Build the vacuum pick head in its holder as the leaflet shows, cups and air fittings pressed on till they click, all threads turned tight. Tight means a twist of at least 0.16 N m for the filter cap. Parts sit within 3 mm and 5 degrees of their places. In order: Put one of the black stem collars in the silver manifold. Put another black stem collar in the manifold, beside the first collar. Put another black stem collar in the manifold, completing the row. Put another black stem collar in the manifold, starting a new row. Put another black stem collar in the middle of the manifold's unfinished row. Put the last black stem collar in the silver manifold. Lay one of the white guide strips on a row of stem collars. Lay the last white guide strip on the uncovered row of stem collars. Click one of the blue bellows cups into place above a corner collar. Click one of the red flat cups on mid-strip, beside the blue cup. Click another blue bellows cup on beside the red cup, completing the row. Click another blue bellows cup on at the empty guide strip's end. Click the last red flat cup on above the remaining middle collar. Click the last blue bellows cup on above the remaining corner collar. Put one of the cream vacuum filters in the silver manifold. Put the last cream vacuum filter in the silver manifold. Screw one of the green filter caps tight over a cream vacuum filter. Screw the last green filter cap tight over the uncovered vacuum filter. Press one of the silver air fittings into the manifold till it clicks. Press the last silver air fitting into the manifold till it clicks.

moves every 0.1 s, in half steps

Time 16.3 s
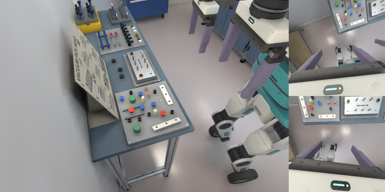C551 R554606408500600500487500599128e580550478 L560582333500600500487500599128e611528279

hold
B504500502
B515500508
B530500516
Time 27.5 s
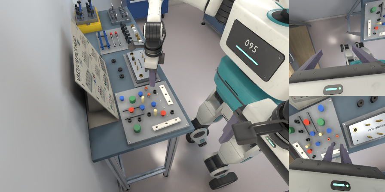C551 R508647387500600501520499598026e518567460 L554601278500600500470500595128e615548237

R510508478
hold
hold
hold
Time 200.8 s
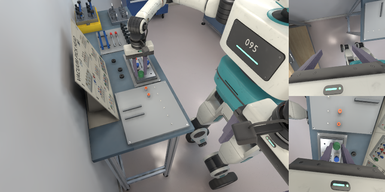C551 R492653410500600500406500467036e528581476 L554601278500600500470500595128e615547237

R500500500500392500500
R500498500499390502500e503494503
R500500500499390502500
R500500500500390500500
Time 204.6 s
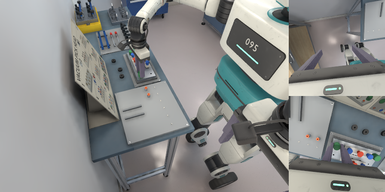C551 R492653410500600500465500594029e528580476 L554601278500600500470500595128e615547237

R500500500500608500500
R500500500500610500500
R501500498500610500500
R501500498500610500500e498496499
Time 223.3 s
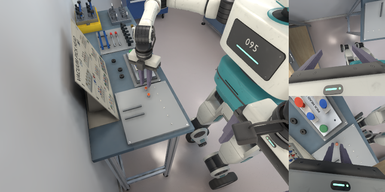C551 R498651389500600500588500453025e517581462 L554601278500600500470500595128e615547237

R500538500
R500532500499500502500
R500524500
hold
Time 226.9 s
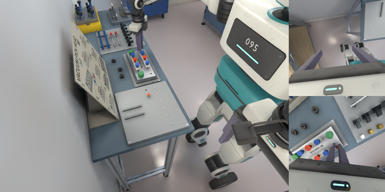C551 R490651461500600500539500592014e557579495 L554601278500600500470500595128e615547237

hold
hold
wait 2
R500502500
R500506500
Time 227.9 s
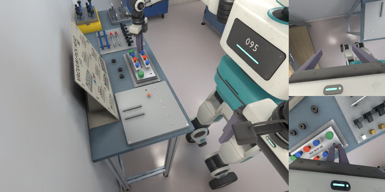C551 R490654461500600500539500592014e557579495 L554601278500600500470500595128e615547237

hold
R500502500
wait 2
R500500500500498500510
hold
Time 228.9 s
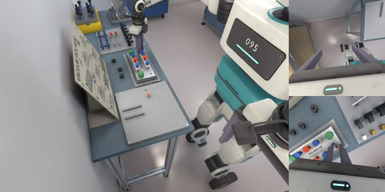C551 R490654461500600500538500592024e557579495 L554601278500600500470500595128e615547237

R500492500
R500474500
R500466500
R500480500
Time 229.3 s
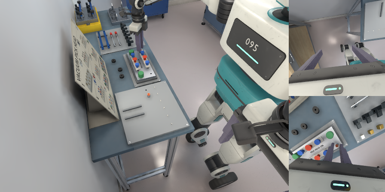C551 R490650461500600500538500592024e557579496 L554601278500600500470500595128e615547237

hold
R500500500
R500500500500500500477
hold
hold
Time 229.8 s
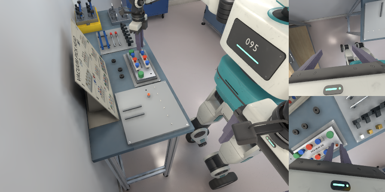C551 R490649461500600500538500592023e557579496 L554601278500600500470500595128e615547237

hold
hold
hold
R500502500
R500510500
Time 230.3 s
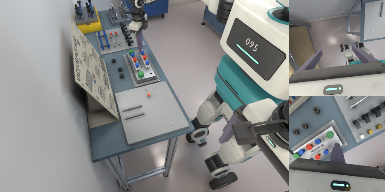C551 R490649461500600500538500592000e557579496 L554601278500600500470500595128e615547237

R500516500
R500518500
R500518500
R502526501
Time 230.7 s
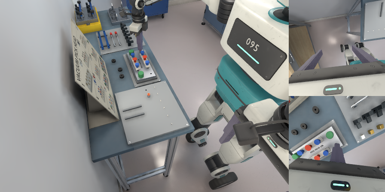C551 R490651461499600500538500592000e557579496 L554600278500600500470500595128e615547237

R501530503
hold
R499522502
R499504502
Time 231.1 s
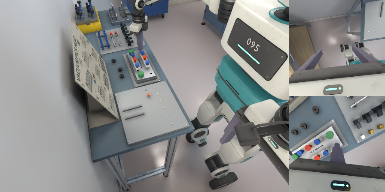C551 R491651461499600500538500592000e557579495 L554601278500600500470500595128e615547237

R500492500501500498523
R500490500
hold
hold
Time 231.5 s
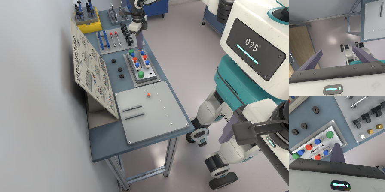C551 R491650461500600500538500592006e557579495 L554601278500600500470500595128e615547237

hold
hold
R500504500
R500514500
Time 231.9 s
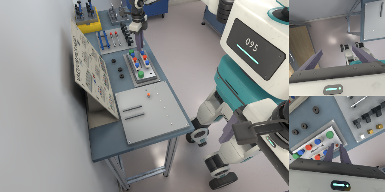C551 R491650461500600500538500592023e557579495 L554600278500600500470500595128e615547237

R500520500
R500520500
R500516500
hold
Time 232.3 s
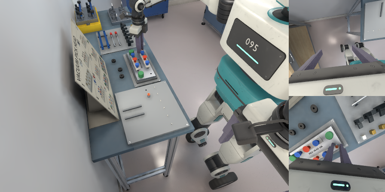C551 R490654461500600500538500592023e557579495 L554601278500600500470500595128e615547237

R500502500
R500500500500500500477
hold
hold
hold
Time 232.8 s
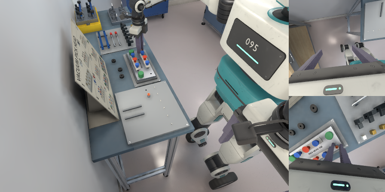C551 R490654461500600500538500592014e557579495 L554601278500600500470500595128e615547237

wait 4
R500498500
hold
R500496500
hold
hold
R500498500
R500500500500500500510
hold
hold
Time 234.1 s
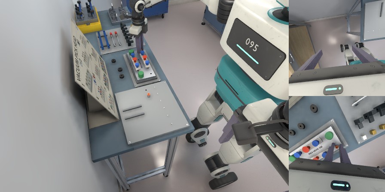C551 R490654461500600500538500592024e557579495 L554601278500600500470500595128e615547237

hold
hold
hold
R500480500
R501456498
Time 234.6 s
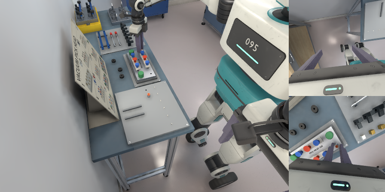C551 R490651461500600500538500592024e557579495 L553601278500600500470500595128e615547237

R502436486
R505430469
R508454440
R511484415
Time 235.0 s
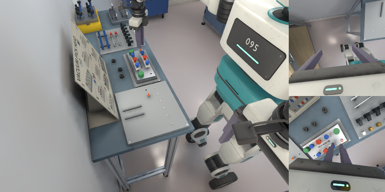C551 R492640451500600500538500592024e554578494 L554601278500600500470500595128e615547237

R514500403
R515502401e450494475 Le500502500
R515502401
R513500400
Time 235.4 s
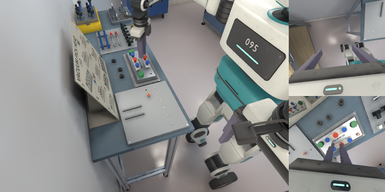C551 R495640429500600501539499592024e543578489 L554601278500600500470500595128e615547237

R515502401
R513502400
R513502400
R515504401
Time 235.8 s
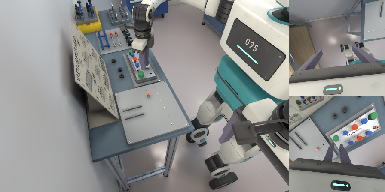C551 R498640407500600501539499592024e529578477 L554601278500600500470500595128e615547237

R514508403
R513512405e448498430
R511522408e454502433
R512528417e462508434
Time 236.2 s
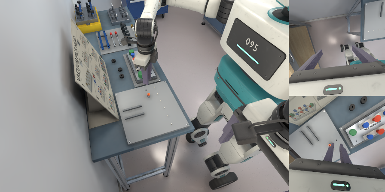C551 R501644386500600501539499592024e517578461 L554601278500600500470500595128e615547237

R509528438
R506522459
R503512479497500501500
R501504494
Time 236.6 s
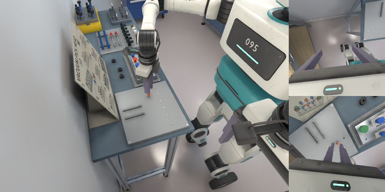C551 R502648379500600500539500592024e513580453 L554601278500600500470500595128e615547237

hold
hold
R500514500
R500528500
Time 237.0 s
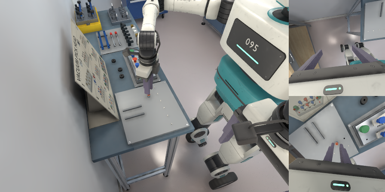C551 R502649379500600500539500592024e513581453 L554601278500600500470500595128e615547237

R500536500
R498538499
R500532500
R500522500
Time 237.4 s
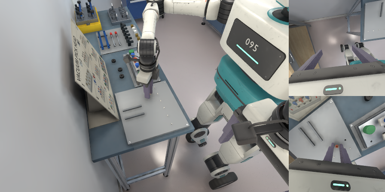C551 R501657379500600500538500592024e513584453 L553601278500600500470500595128e615547237

R500512500
hold
hold
R500500500500500500477
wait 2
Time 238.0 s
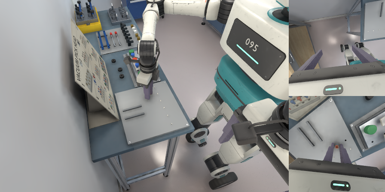C551 R501659379500600500539500592016e513585453 L554601278500600500470500595128e615547237

hold
hold
hold
R500476500
R500450500
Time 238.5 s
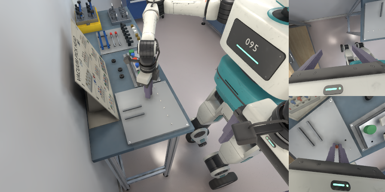C551 R501657379500600500539500592014e513584453 L553601278500600500470500595128e615547237

R502426501
R501414507
R503424537
R507446567
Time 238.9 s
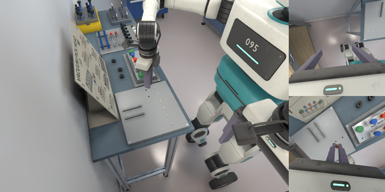C551 R502640382499600500538500592014e514577456 L554601278500600500470500595128e615547237

R509472590e546484578
R510492599
R511502602
R510510599
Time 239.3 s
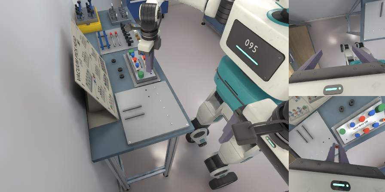C551 R504636403500600499539501592014e527576475 L554601278500600500470500595128e615548237

R506538573
R504566544
R502566521
R499548506
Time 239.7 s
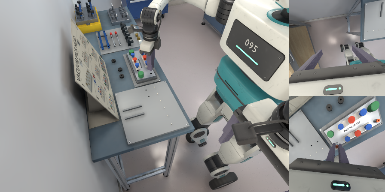C551 R505646414500600500539500592014e535580483 L554601278500600500470500595128e615548237

R500524500
hold
hold
R500500500
hold
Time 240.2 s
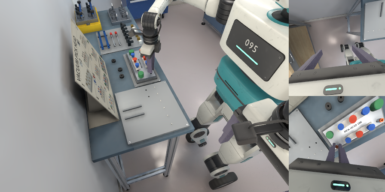C551 R505651414500600500539500592014e535581483 L554601278500600500470500595128e615548237

R500504500
R500506500
R500508500
R500510500
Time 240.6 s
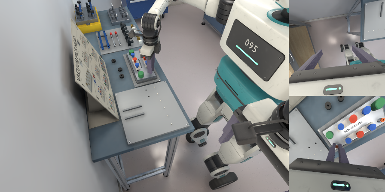C551 R505652414500600500539500592014e535581483 L554601278500600500470500595128e615548237

R500512500
R500512500
hold
R500502500
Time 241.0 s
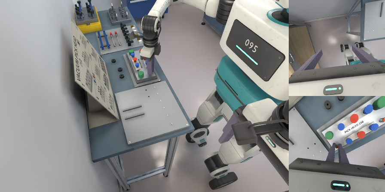C551 R505654414500600500539500592014e535582483 L554601278500600500470500595128e615548237

hold
hold
R500500500500500500510
hold
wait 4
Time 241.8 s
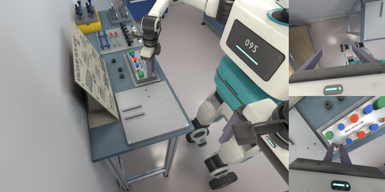C551 R505654414500600500539500592024e535582483 L554601278500600500470500595128e615548237

R500492500
R500474500
R500466500e501484503
R500480500
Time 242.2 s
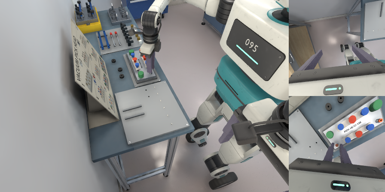C551 R505649414500600500539500592024e536580483 L553600278500600500470500595128e615548237

hold
hold
R500500500500500500477
hold
hold
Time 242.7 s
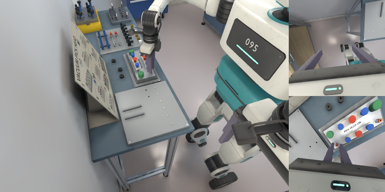C551 R505649414500600500538500592024e535580483 L554601278500600500470500595128e615547237

hold
hold
hold
R500502500
R500510500
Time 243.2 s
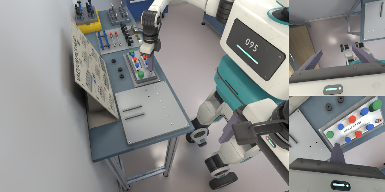C551 R505649414500600500538500592000e535580483 L554601278500600500470500595128e615547237

R500516500
R500518500
R500518500
R500524500
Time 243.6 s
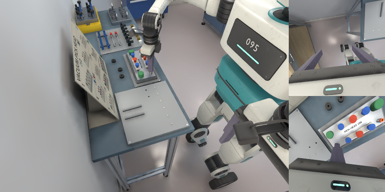C551 R505651414499600500539500592000e535580483 L554600278500600500470500595128e615547237

R499528502
R499528502
R499520502
R499504502
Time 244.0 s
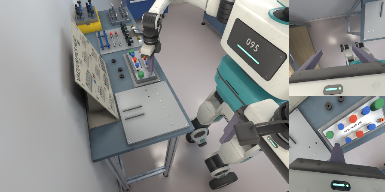C551 R505651414500600500538500592000e535581483 L554601278500600500470500595128e615547237

R500492500501500498523
R500490500500500500500
R500492500
hold
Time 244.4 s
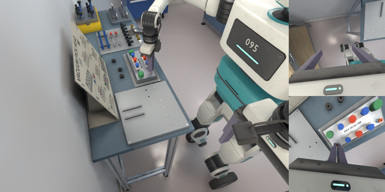C551 R505650414500600500538500592017e535580483 L554600278500600500470500595128e615547237

hold
hold
R500504500
R500514500
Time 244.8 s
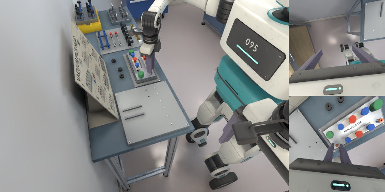C551 R505650414500600500539500592023e535580483 L554600278500600500470500595128e615547237

R500522500
R500522500
R500516500
R500508500
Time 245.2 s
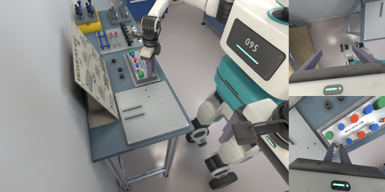C551 R505654414500600500538500592023e535582483 L554601278500600500470500595128e615547237

hold
hold
R500500500500500500477
hold
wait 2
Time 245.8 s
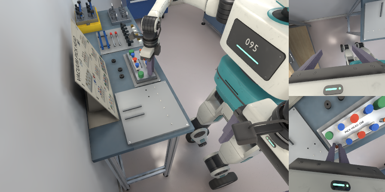C551 R505655414500600500538500592014e535582483 L554601278500600500470500595128e615547237

hold
hold
hold
R500498500
R500496500
hold
hold
R500498500
R500500500500500500510
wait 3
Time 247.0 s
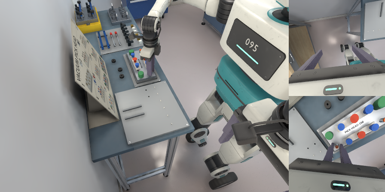C551 R505654414500600500539500592024e535582483 L553601278500600500470500595128e615547237

hold
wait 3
R500478500
R500454500
R498430504
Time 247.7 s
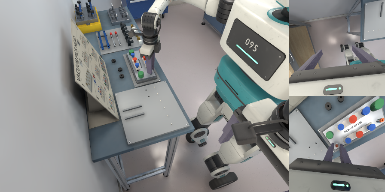C551 R505650414500600500539500592024e535580483 L553601278500600500470500595128e615547237

R495414511500504500540
R485412528500524500540
R475420546500544500540
R468432556500552500540
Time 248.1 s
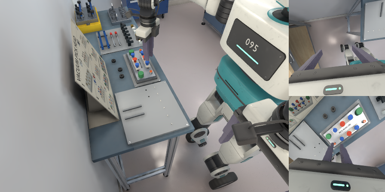C551 R502631420500600499554501584038e538577485 L554601278500600500470500595128e615547237

R468444560501552498532
R473458549501552498500
R481470533502550501500
R490484517502532501500
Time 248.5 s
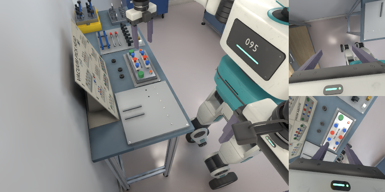C551 R496621431500600500582500557070e541575487 L554601278500600500470500595128e615547237

hold
hold
hold
hold
Re504492502
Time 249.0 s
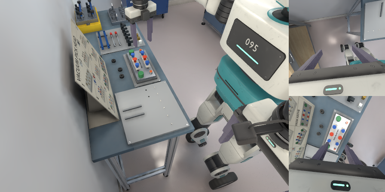C551 R496620432500600500585500553070e541575487 L554601278500600500470500595128e615547237

hold
R500500500
hold
hold
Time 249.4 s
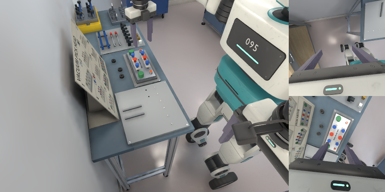C551 R496621431500600500585500553070e541574487 L554601278500600500470500595128e615547237

hold
hold
hold
hold
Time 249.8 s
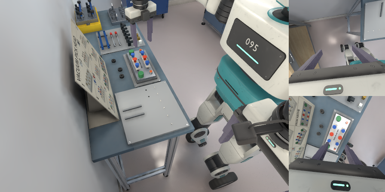C551 R496621431500600500585500553070e541574487 L554601278500600500470500595128e615547237

hold
hold
hold
hold
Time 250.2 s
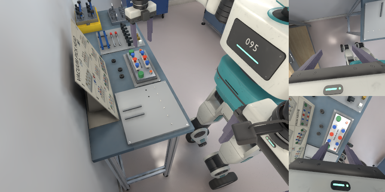C551 R496621431500600500585500553070e541574487 L554601278500600500470500595128e615547237

done
